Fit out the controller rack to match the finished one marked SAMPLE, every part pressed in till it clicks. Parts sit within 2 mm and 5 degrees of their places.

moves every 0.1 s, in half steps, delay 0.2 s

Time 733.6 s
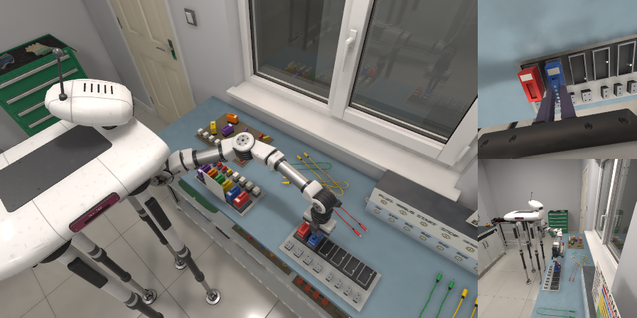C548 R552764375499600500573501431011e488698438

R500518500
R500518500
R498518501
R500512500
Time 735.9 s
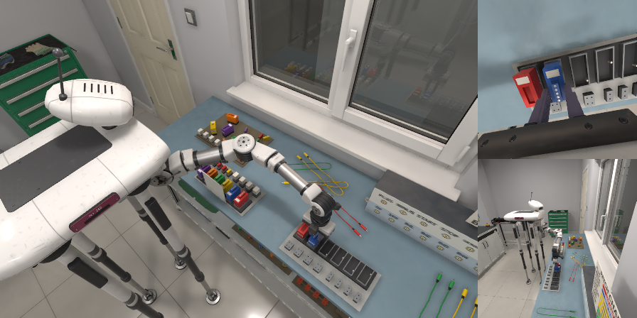C548 R552768375499600500572501431026e488699438

R498484501
R498468504
R495456509500502500500
R487458526500506500500
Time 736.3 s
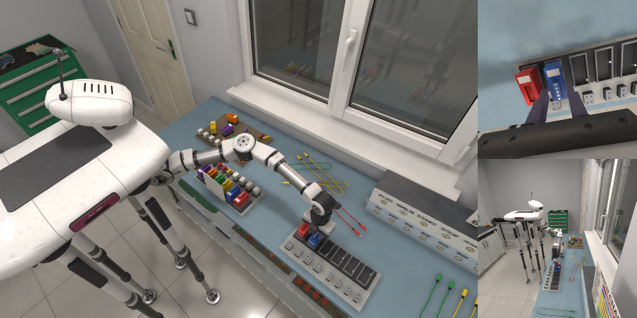C548 R551764375499600500572501431044e488698439

R478466549500510500500
R468482578500514500500
R459490598500518500500e467486602
R450498613501520502500e456492614
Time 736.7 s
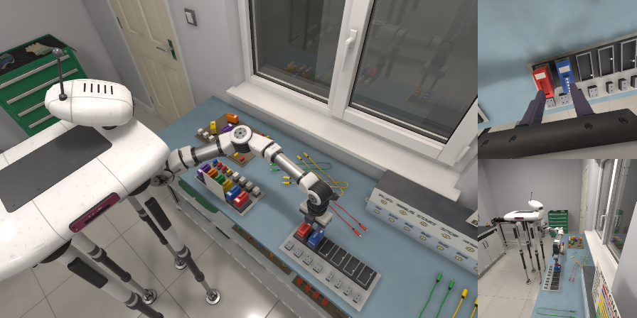C548 R547757385499600500568500426044e485692449

R446500624501522502500
R445500628500524500500
R443500629500526500500
R443500629501526502500
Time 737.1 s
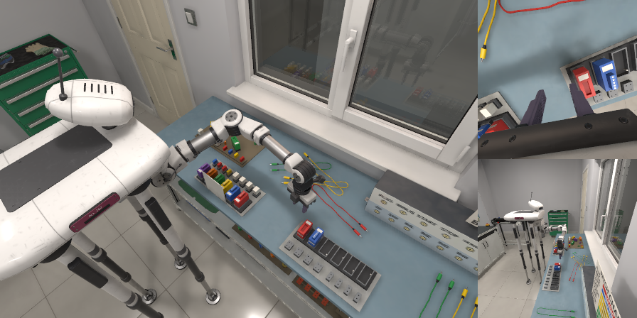C548 R536757409500600500555500417044e473690473

R446500630501524502500
R446502630501524502500
R444502631500524500500
R443500629500524500500
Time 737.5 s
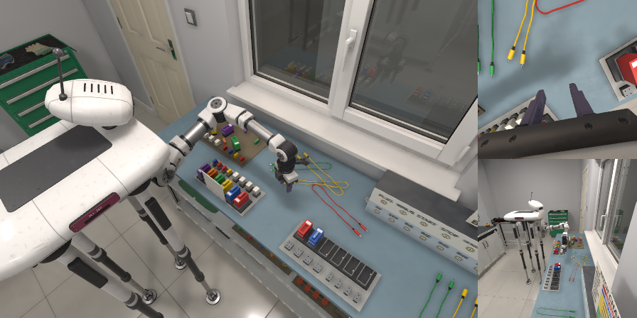C548 R525757436500600501540501408044e456689493

R445500628501524502500
R445500628501526502500
R446500630501524502500
R445500628500524500500e398516540
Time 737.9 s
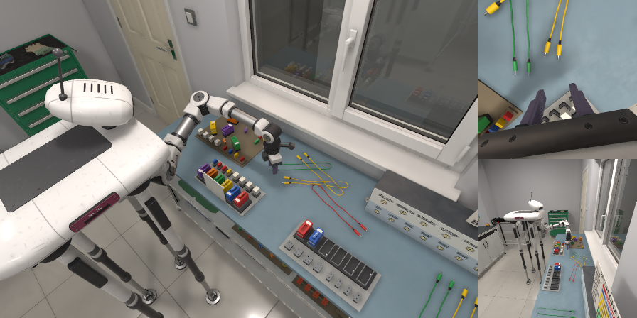C548 R513757462500600500523500403044e434690506

R446500627500524500500
R446502630501524502500
R446500630501524502500
R445500628501524502500
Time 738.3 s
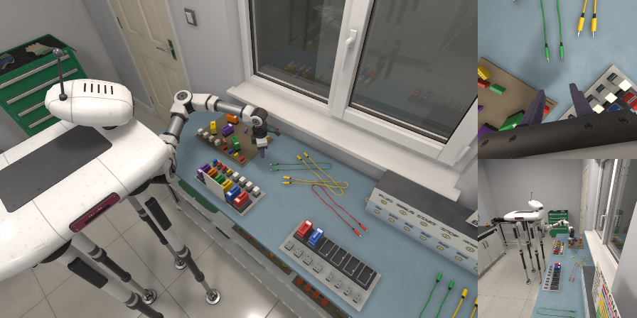C548 R501757489500600500506500400044e414693513

R445500628502524499500
R445500628502524499500
R446500630501526502500
R446500630501526502500
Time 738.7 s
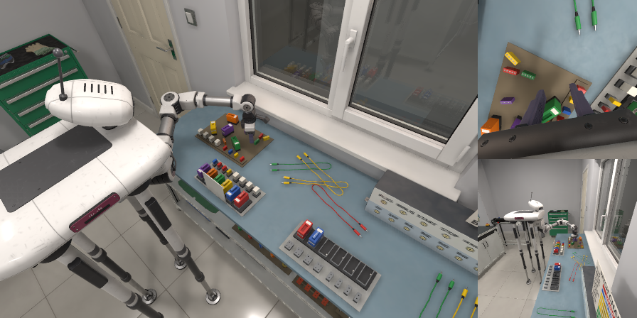C548 R489757515501600500489500401044e398695515

R446502630501524502500
R445506628502524499500
R445512628502524499500
R446524627501524502500
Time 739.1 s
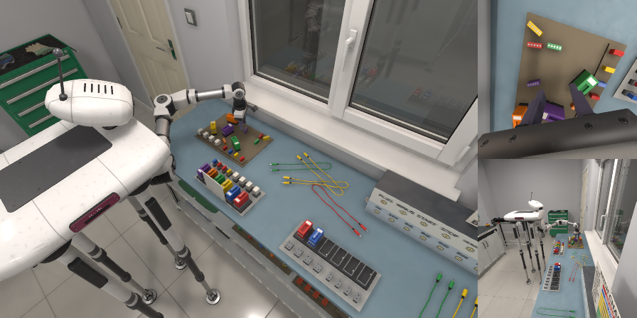C548 R478757542500600500471500404044e391698515

R449530624501524502500
R456536611503522500500
R461534594503518500500
R474528566503512500500
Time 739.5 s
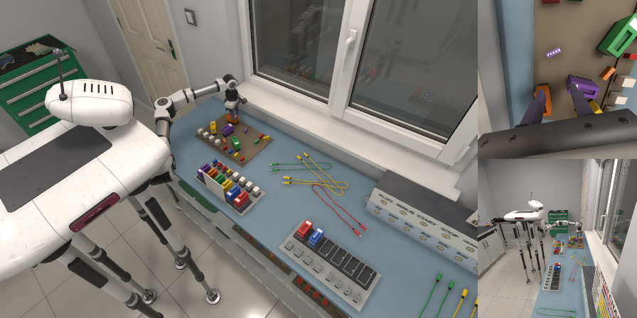C548 R466763566500600499456499410044e392703515

R485518541500508500500
R494510521
R498504510
R501502502503502500500
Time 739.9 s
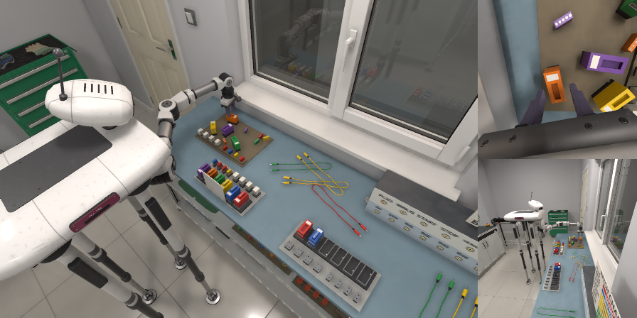C548 R462767576500600499450499413044e395706516

hold
hold
hold
R501504502
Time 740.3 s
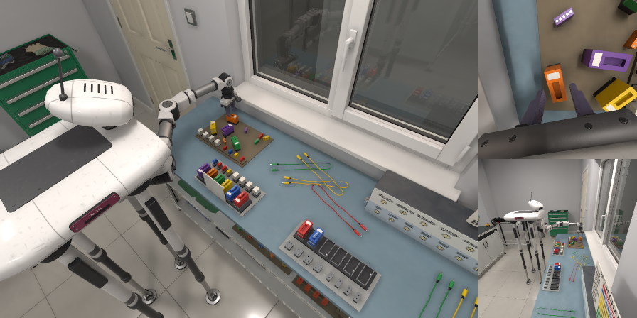C548 R462768577500600500449500414044e395706516

R503508500
R504514499
R504518499
R503526500
R500534500
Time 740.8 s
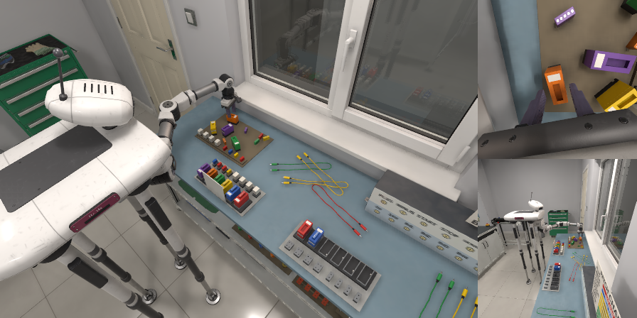C548 R463770577500600500449500414044e396707516

R500532500
R500524500
R500514500
R498508501
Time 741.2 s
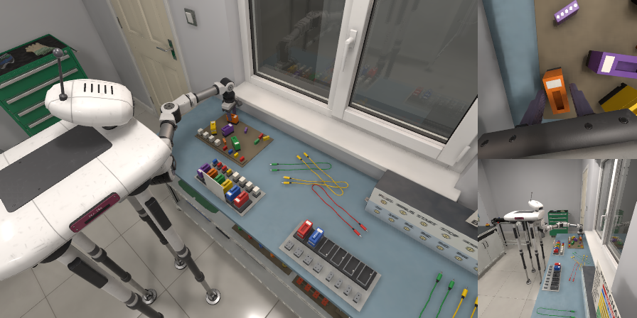C548 R463776577500600500449500414044e396710516

R498502501
hold
hold
R500500500498500501460
R500500500498500501460
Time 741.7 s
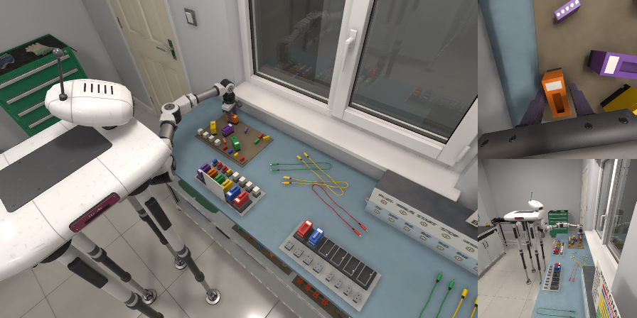C548 R463777577500600500449500414044e396711516

R500500500500500500460
hold
R500500500500500500462
hold
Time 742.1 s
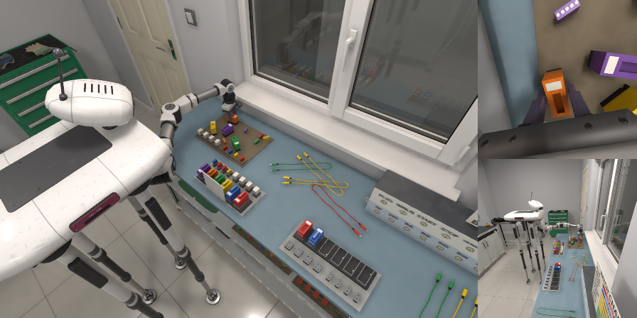C548 R463777577500600500449500414030e396711516

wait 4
R500494500
R500484497
R505462488500498500500
R510442474500496500500
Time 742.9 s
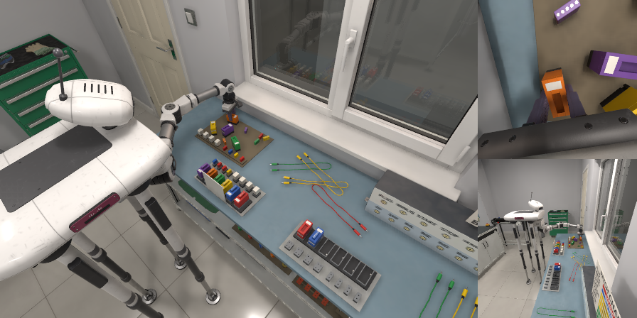C548 R463777577499600499449499414030e396710516

R521422449500490500500
R532416425500486500500
R543426401500482500500
R549444383497478500500
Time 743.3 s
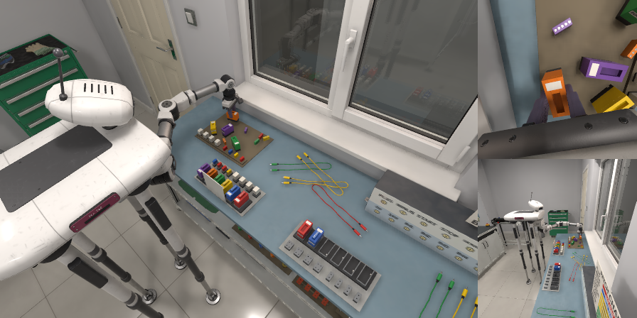C548 R466764569500600500454500411030e393702515

R552466374497476500500e497480497
R554482370497474500500
R556494369500474500500
R557498368500474500500
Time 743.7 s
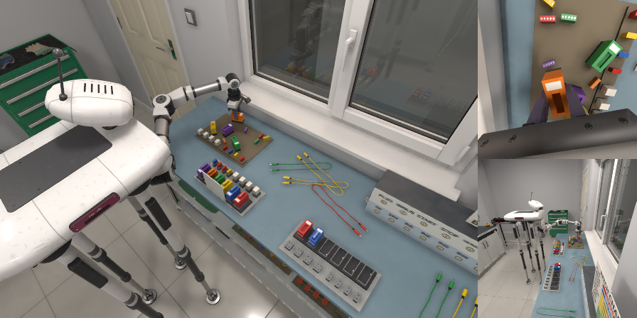C548 R476754546500600500468500405030e392696514

R556500366497474500500
R554502368497474500500
R556500369499476498500
R554500370499476498500
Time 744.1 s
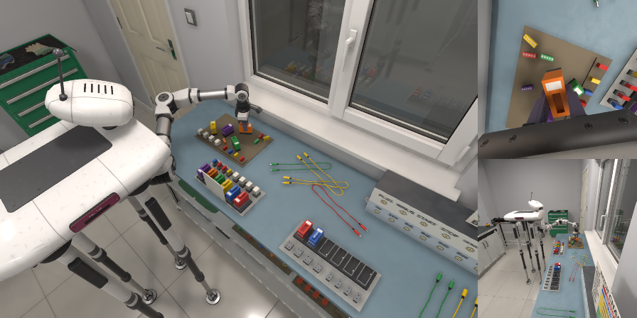C548 R488753519499600500486500401030e399693514

R554500370499474498500
R554500370498474501500
R554500370498474501500
R555500372500474500500
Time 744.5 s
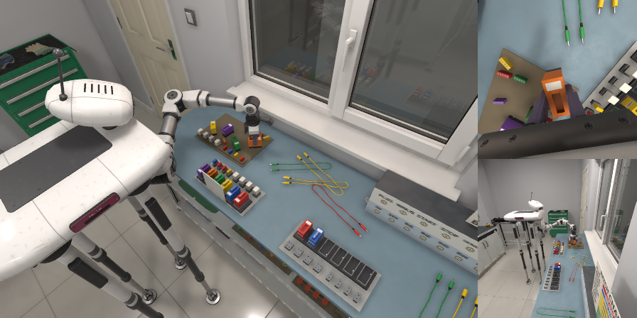C548 R499753493500600500504500400030e414690512

R554500370499476498500
R554498370499476498500e598496461
R554498370499474498500
R555500372500474500500
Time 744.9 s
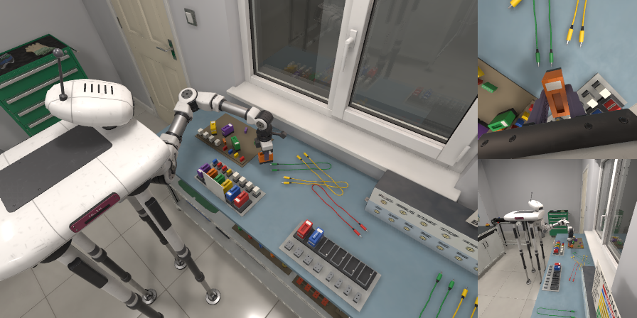C548 R511753466499600500522500402030e434687506

R555500372500474500500
R554498370500474500500
R553498372499476498500
R554498370499476498500
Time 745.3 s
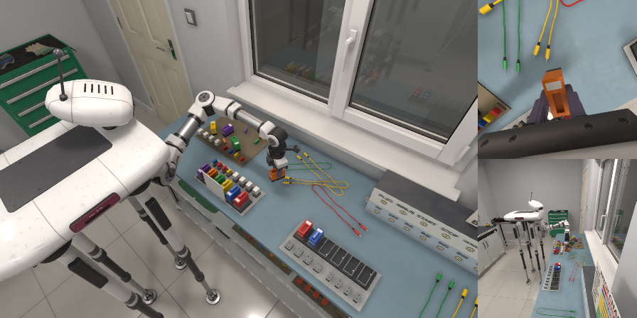C548 R523753439499600501540501408030e455686492

R555500372499474498500
R555500372500474500500
R554498373500476500500
R552498377499476498500
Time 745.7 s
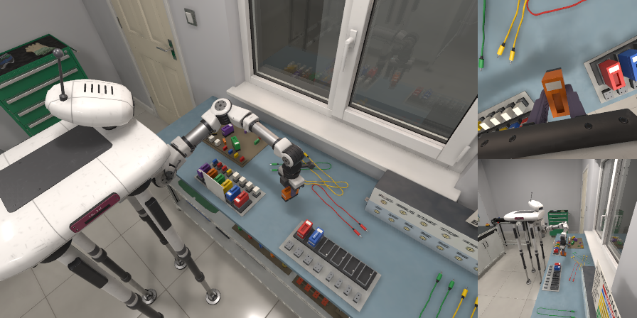C548 R534753413499600501556501417030e472686473

R548500391499478498500
R541500407499482498500
R529500435500488500500
R518498459500492500500
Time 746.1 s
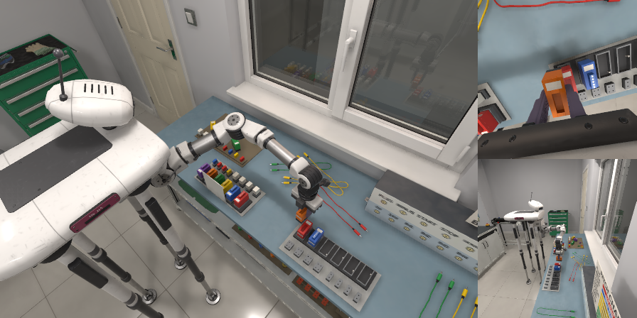C548 R545753389499600501569501427030e483689451

R510500481
R505500493499498498500
hold
hold
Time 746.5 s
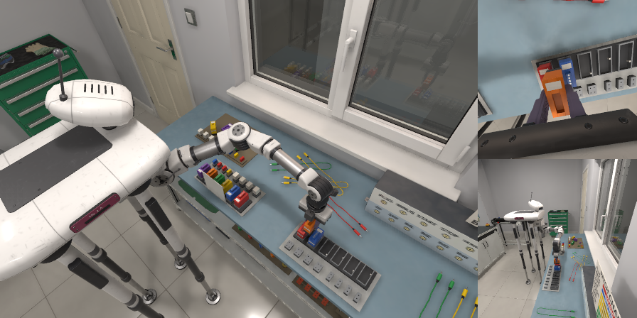C548 R548753381499600500572501431030e485690445

hold
hold
B500497500
B500490500
B500482500
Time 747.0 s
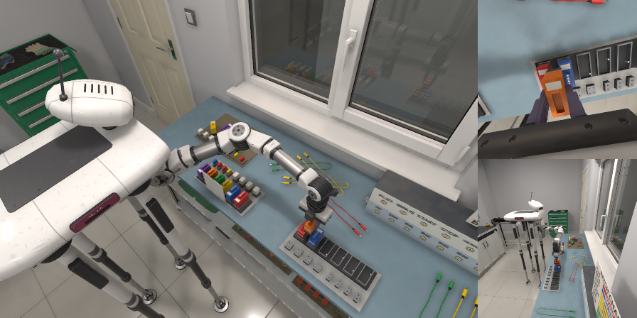C548 R548753381499600500572501431030e485690445

B500475500
B500469500
B499465500
B499461500
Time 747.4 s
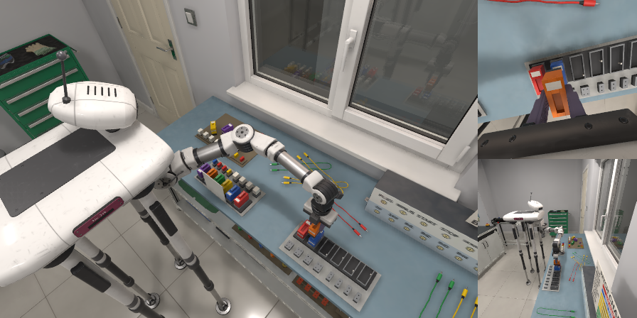C548 R554753376499600500572501431030e492690438

B500459500
B500458501
B500459501
B500461500
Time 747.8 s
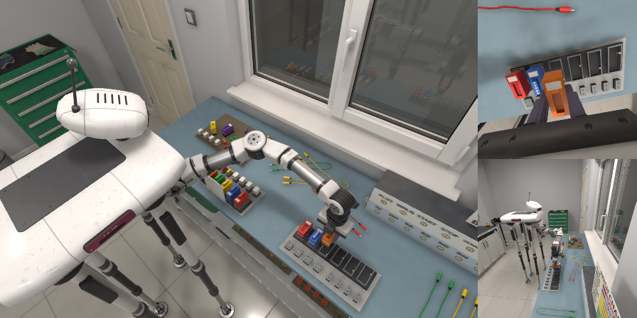C548 R566753364499600500572501431030e504690427

B500464500
R500500500 B500469500
B500475500
B500482500
